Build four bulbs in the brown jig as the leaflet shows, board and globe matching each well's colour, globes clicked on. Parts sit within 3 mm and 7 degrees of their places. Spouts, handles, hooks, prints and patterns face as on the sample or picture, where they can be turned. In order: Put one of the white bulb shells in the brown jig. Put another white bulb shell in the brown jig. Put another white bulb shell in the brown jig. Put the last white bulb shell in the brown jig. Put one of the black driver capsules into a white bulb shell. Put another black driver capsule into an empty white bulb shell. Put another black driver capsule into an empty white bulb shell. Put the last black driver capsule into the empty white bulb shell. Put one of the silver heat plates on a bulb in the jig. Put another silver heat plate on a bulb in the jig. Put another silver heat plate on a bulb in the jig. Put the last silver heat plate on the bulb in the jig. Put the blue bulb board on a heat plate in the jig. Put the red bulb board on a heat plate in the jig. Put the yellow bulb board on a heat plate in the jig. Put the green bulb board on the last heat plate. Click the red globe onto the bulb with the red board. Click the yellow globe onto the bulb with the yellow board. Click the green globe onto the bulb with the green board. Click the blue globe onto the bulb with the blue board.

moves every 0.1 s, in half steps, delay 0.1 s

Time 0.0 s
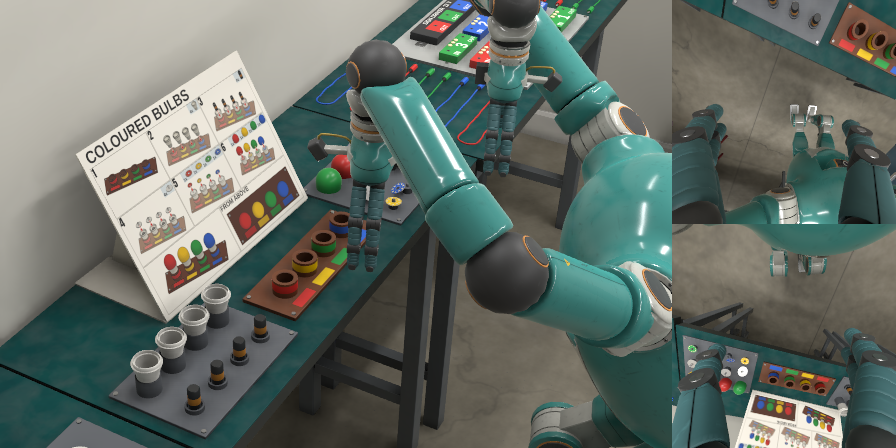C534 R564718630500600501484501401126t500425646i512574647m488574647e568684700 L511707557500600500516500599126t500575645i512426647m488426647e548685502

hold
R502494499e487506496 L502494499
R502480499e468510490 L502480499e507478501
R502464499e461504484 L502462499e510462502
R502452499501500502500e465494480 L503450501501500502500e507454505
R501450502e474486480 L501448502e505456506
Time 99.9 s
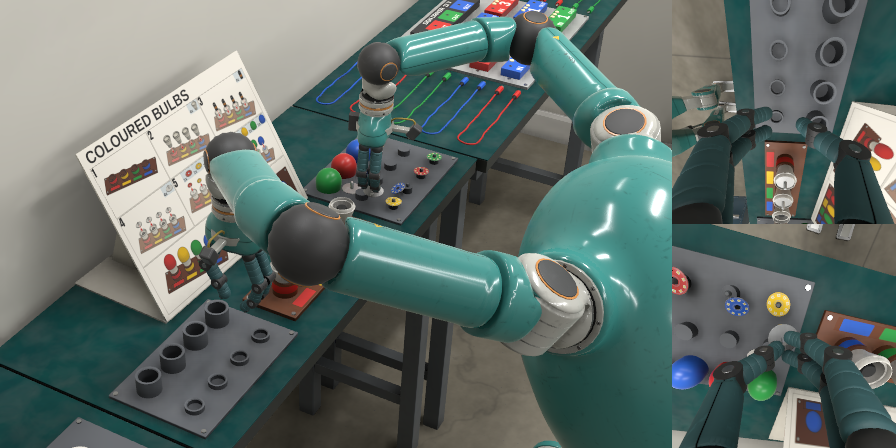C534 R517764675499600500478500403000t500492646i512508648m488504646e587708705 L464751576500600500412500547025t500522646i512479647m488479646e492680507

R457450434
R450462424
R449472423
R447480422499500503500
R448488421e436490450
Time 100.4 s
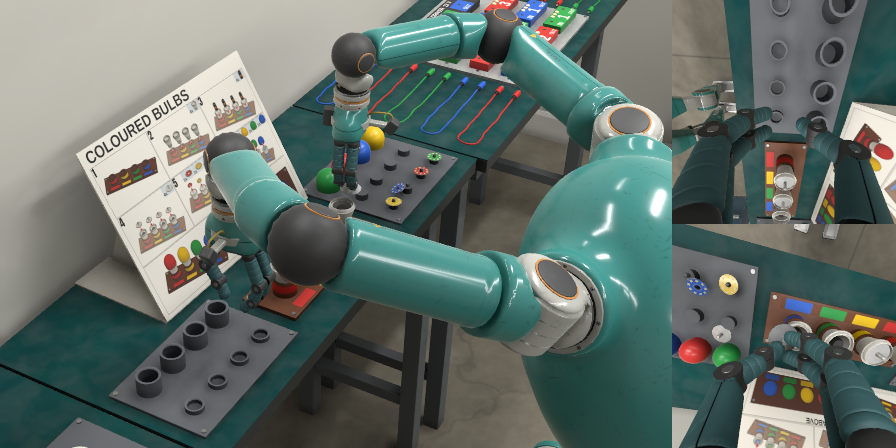C534 R505753656500600500478500403000t500492646i512508648m488504646e571704696 L464751576500600500412500547025t500522646i512479647m488479646e492680507

R451500426
R459508438
R474516462
R490518485
R498514496
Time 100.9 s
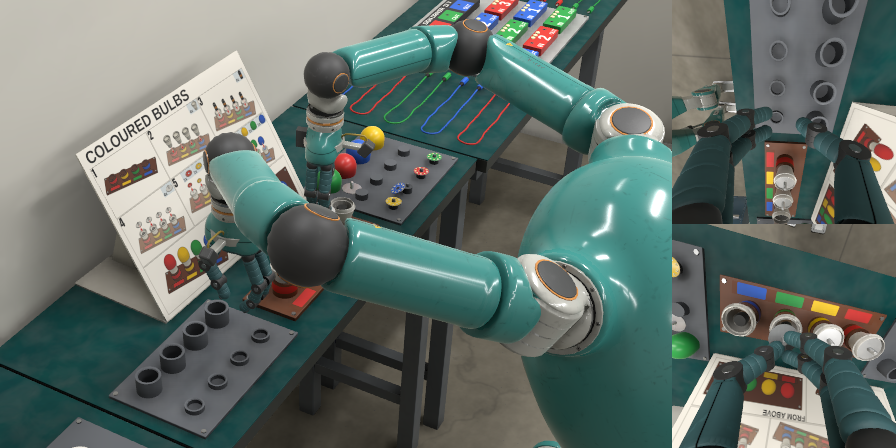C534 R495754640499600500477500403000t500492646i512508648m488504646e556703684 L464751576500600500412500547025t500522646i512479647m488479646e492680507

R499508498
hold
hold
hold
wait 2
R501504502496500500500
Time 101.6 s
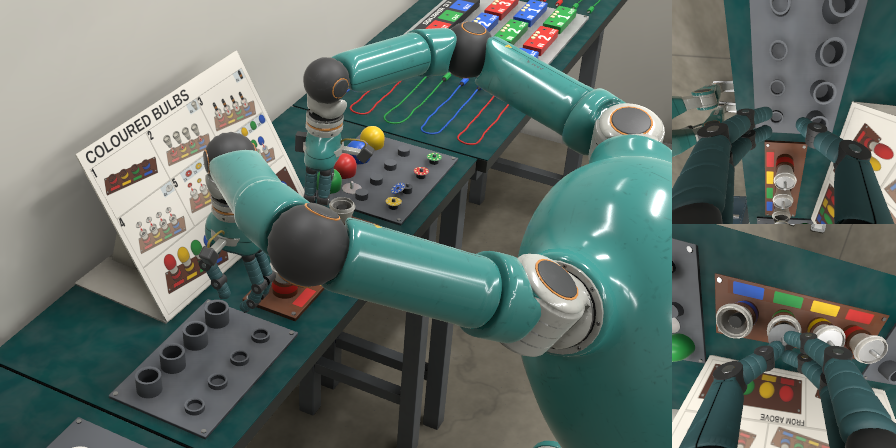C534 R495756640498600500478500403000t500492646i512508648m488504646e556704684 L464751576500600500412500547025t500522646i512479647m488479646e492680507

R501508502490500498500
R501510502490500498500
R501510502493500499500
R500510500
R500508500
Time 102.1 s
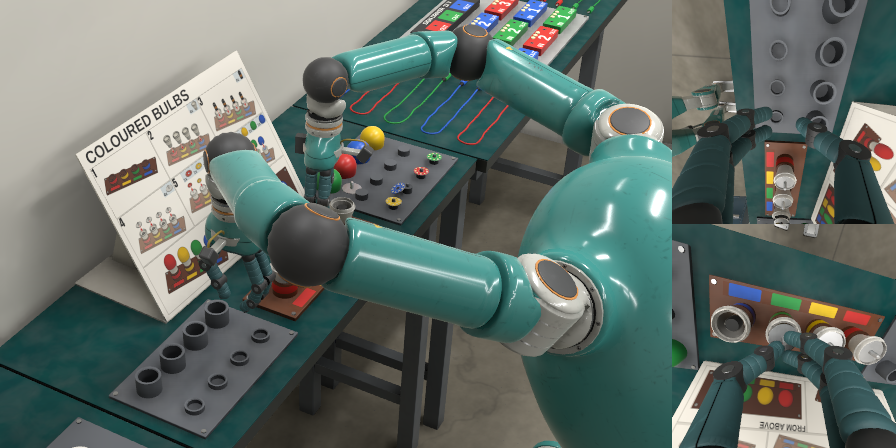C534 R495758640499600494477494403000t500492646i512508648m488504646e557707685 L464751576500600500412500547025t500522646i512479647m488479646e492680507

R500506500
hold
hold
hold
R500502500499500498500t500502500i500497499
R500504500t500499500i500499500
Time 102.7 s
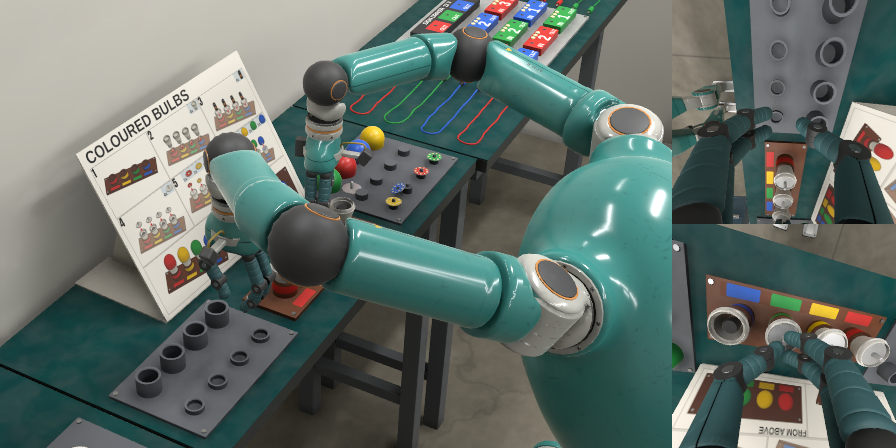C534 R495759640499600493478493403000t500492646i512508648m488504646e557708686 L464751576500600500412500547025t500522646i512479647m488479646e492680507

Rt500499500i500502500m500502500
Rt500497500i500503500m500503500
Rt500496499i500504499m500505500
Rt500493499i500507499m500509500
Rt500489499i500511499m500513500
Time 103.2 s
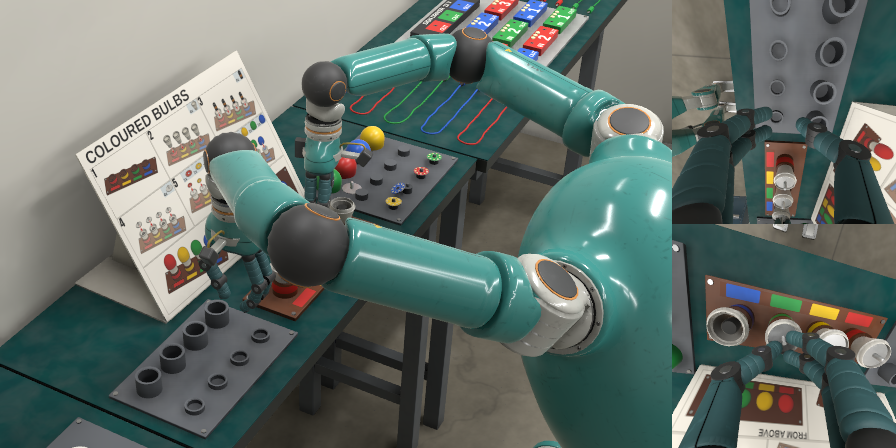C534 R495760640500600493477493403004t500488646i512511648m488508646e557708685 L464751576500600500412500547025t500522646i512479647m488479646e492680507

Ri500509500
Ri500505500m500507501
hold
hold
R500480500m500501500
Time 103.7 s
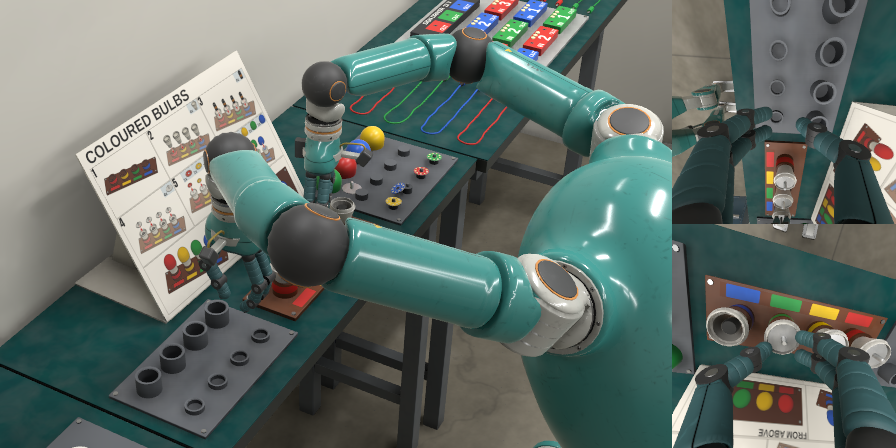C534 R495760640500600493477493403025t500478645i512521647m488519647e557708685 L464751576500600500412500547025t500522646i512479647m488479646e492680507

R502458504
R506440521501498502500
R511434544e525464514
R518448571502494499500e538472526
R525468593504488500500e547484535
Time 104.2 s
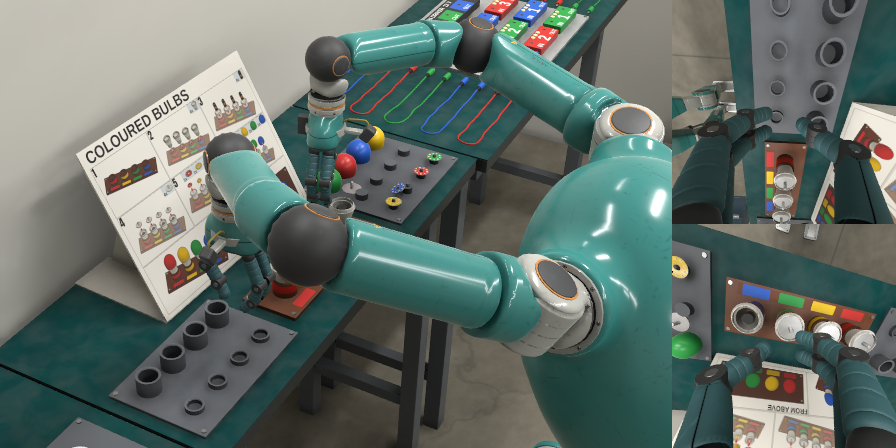C534 R496748645500600493478494403025t500478645i512521647m488520647e560702687 L464751576500600500412500547025t500522646i512479647m488479646e492680507

R529492602504486500500e551500539
R530500604504484500500e553504538
R530514604504484500500e551508534
R528526598504484500500e549510531 Le503496501
R526548590504484500500
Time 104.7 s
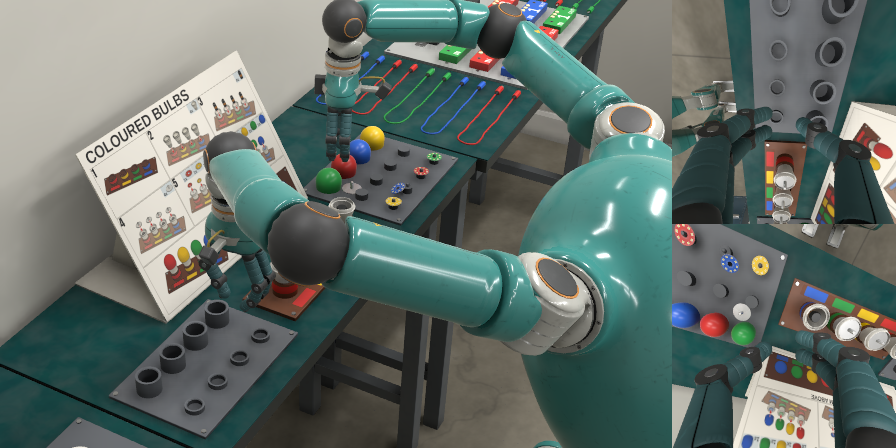C534 R504746674500600497493497400025t500478645i512521647m488520647e576702699 L464751576500600500412500547025t500522646i512479647m488479646e492680507

R520560579505486502500
R514578554504490500500
R506580526504492500500
R502562508
R500540500
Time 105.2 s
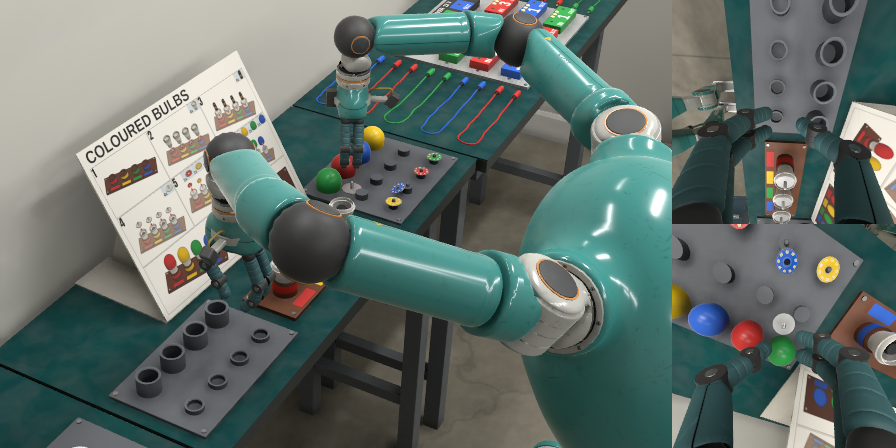C534 R508763689500600500503500400025t500478645i512521647m488520647e581709703 L464751576500600500412500547025t500522646i512479647m488479646e492680507

R499520498
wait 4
R500500500
hold
hold
R501514497t500504501i500494500m500495500
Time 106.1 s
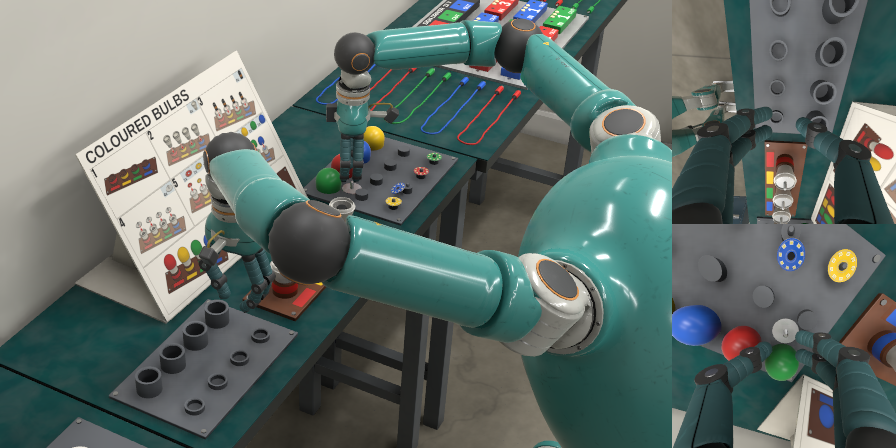C534 R508768689500600500503500400025t500478645i512521647m488520647e582711703 L464751576500600500412500547025t500522646i512479647m488479646e492680507

R501526497
R501528497t500504500i500494499m500495500
R501522497t500506500i500494500m500495500e503502501
R499514498t500506500i500494500m500495500
R500506500t500505500i500496501m500495500
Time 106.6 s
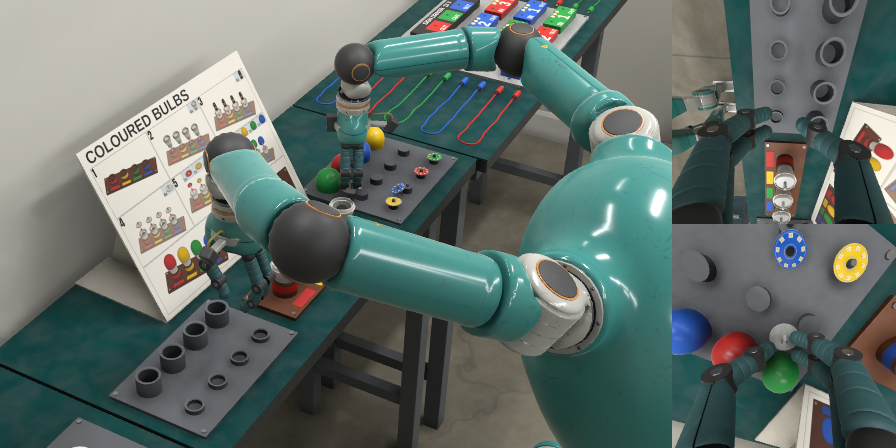C534 R508773689500600501503501400014t500483646i512512646m488515647e582713703 L464751576500600500412500547025t500522646i512479647m488479646e492680507

Rt500506500i500495500m500495500
Rt500506500i500494500m500495500
Rt500506500m500495500
Rt500502499i500498499m500499499
Rt500504498i500496498m500498499
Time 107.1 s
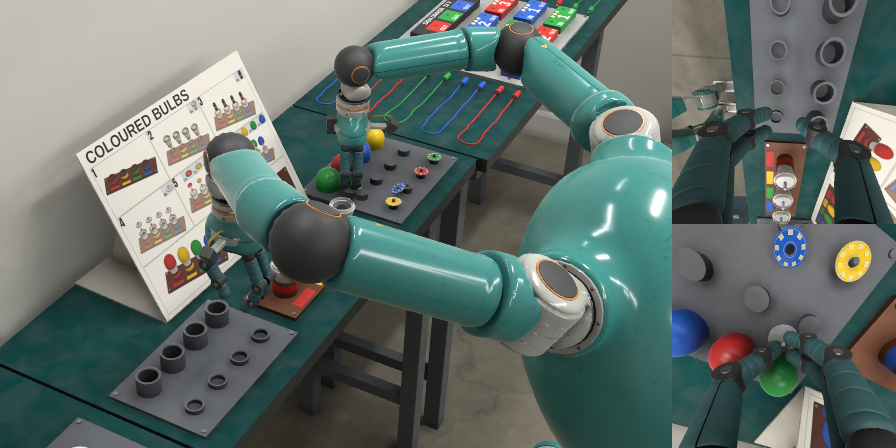C534 R508774689500600500503501400000t500490646i512507648m488508647e581713703 L464751576500600500412500547025t500522646i512479647m488479646e492680507

Rt500503498
R500498500t500505498i500494498m500498499
R500484500
R500464500
R500440500
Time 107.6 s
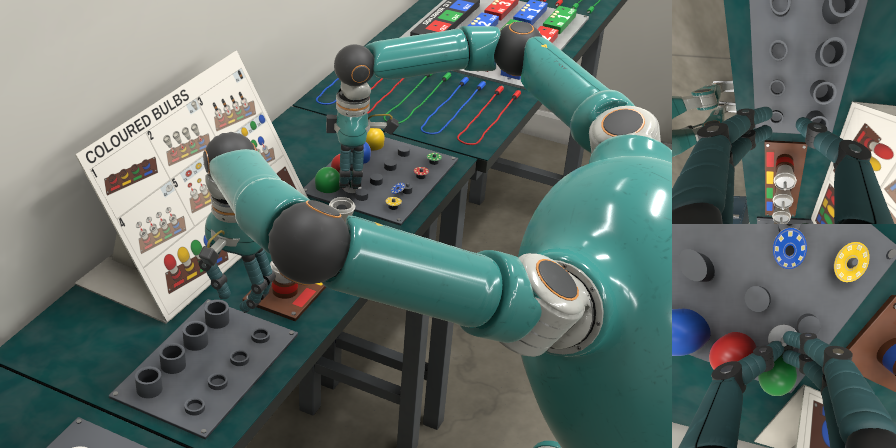C534 R508773689500600500503500400000t500491646i512507647m488506645e581713703 L464751576500600500412500547025t500522646i512479647m488479646e492680507

R500424496
R498426479
R493436456
R489458429e473478482
R487476412498500501500e468480481
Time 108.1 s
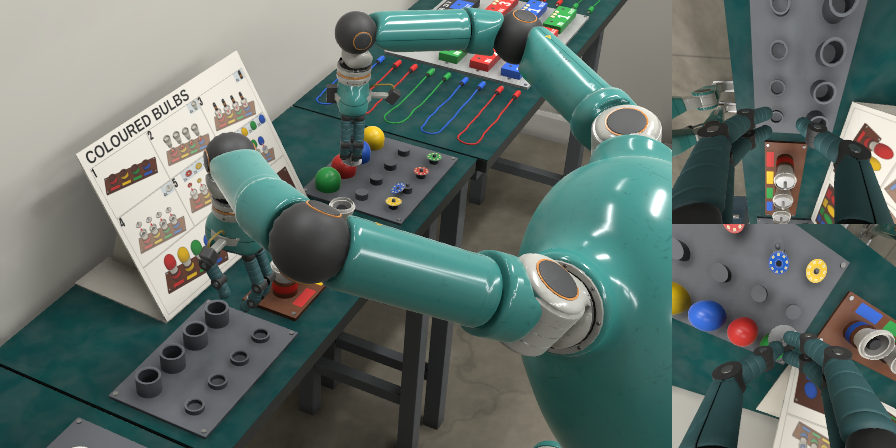C534 R507754682500600501503501400000t500492646i512508648m488505645e578705700 L464751576500600500412500547025t500522646i512479647m488479646e492680507

R485490404
R487498404
R488506414501500502500
R490512427
R494516454
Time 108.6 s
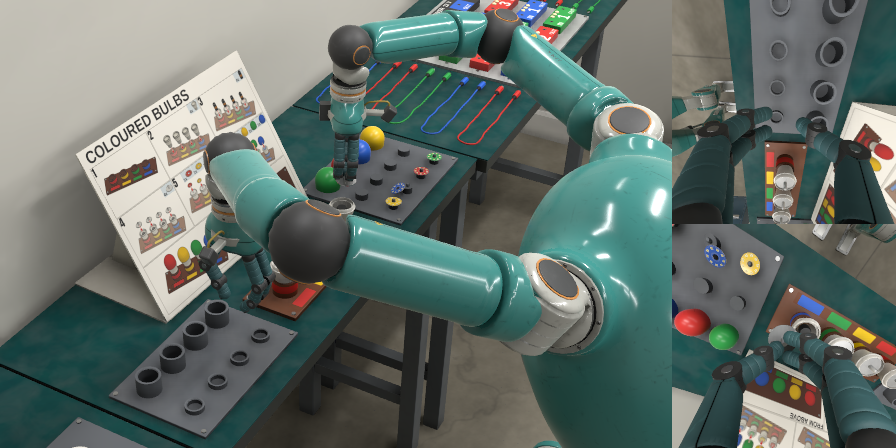C534 R504752660499600501503501400000t500492646i512508648m488505645e570704695 L464751576500600500412500547025t500522646i512479647m488479646e492680507

R498518479
R499514494t500503499
hold
hold
hold
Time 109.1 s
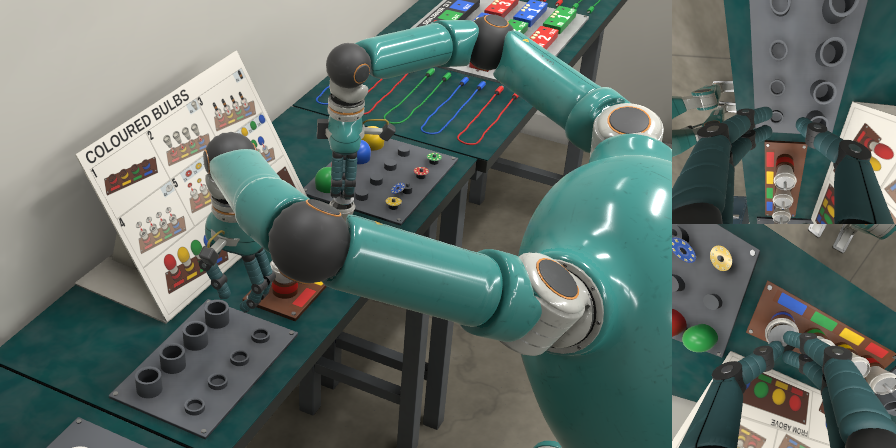C534 R504756653498600501503501400000t500491646i512507648m488505645e567705693 L464751576500600500412500547025t500522646i512479647m488479646e492680507

hold
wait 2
R497506504494500496500
R495512507490500494500
R494514505490500494500
R496512502493500495500
